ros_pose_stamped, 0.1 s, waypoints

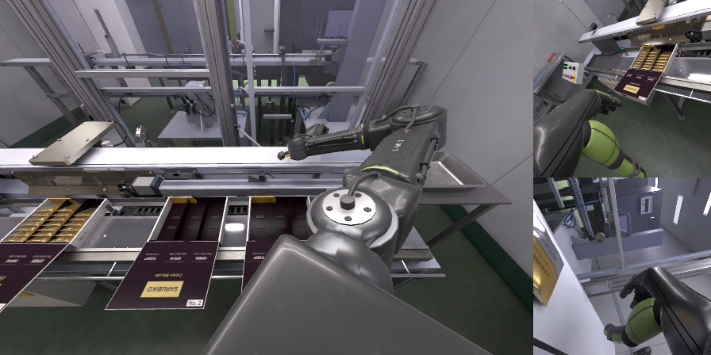R 225 -726 198, -44 -67 -60, 51 -74 44, 30, tips 18 14 125, 16 76 125, 7 43 74, -10 40 67, -22 39 62. L 448 250 361, 0 0 -100, -100 0 0, 96, tips 15 12 123, 21 -106 124, 4 -106 125, -13 -107 122, -28 -104 102. Base. Head -56 45. Camera 66 -70 622, 40 -58 -71, -83 -56 0
right_pose: {position: {x: 0.2254, y: -0.7260, z: 0.1977}, orientation: {x: 0.877, y: 0.178, z: -0.314, w: 0.316}}
right_gripper: {position: 0.0303}
right_thumb: {thumb_x: 0.0183, thumb_y: 0.0143, thumb_z: 0.1248}
right_index: {index_x: 0.0161, index_y: 0.0761, index_z: 0.1251}
right_middle: {middle_x: 0.0066, middle_y: 0.0431, middle_z: 0.0738}
right_ring: {ring_x: -0.0097, ring_y: 0.0401, ring_z: 0.0666}
right_little: {little_x: -0.0217, little_y: 0.0395, little_z: 0.0617}
left_pose: {position: {x: 0.4480, y: 0.2503, z: 0.3612}, orientation: {x: -0.706, y: 0.708, z: 0.000, w: 0.001}}
left_gripper: {position: 0.0960}
left_thumb: {thumb_x: 0.0151, thumb_y: 0.0120, thumb_z: 0.1231}
left_index: {index_x: 0.0211, index_y: -0.1057, index_z: 0.1242}
left_middle: {middle_x: 0.0040, middle_y: -0.1062, middle_z: 0.1253}
left_ring: {ring_x: -0.0125, ring_y: -0.1069, ring_z: 0.1215}
left_little: {little_x: -0.0281, little_y: -0.1044, little_z: 0.1022}
base: {forward: 0.0000, left: 0.0000, turn_left: 0.000}
head: {pan: -0.976, tilt: 0.785}

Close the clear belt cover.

right_pose: {position: {x: 0.2245, y: -0.7249, z: 0.1918}, orientation: {x: 0.881, y: 0.176, z: -0.298, w: 0.323}}
right_gripper: {position: 0.0294}
right_thumb: {thumb_x: 0.0143, thumb_y: 0.0157, thumb_z: 0.1246}
right_index: {index_x: 0.0164, index_y: 0.0754, index_z: 0.1250}
right_middle: {middle_x: 0.0066, middle_y: 0.0431, middle_z: 0.0739}
right_ring: {ring_x: -0.0097, ring_y: 0.0401, ring_z: 0.0663}
right_little: {little_x: -0.0218, little_y: 0.0399, little_z: 0.0610}
left_pose: {position: {x: 0.4485, y: 0.2518, z: 0.3605}, orientation: {x: -0.707, y: 0.707, z: 0.000, w: -0.001}}
head: {pan: -0.973, tilt: 0.785}
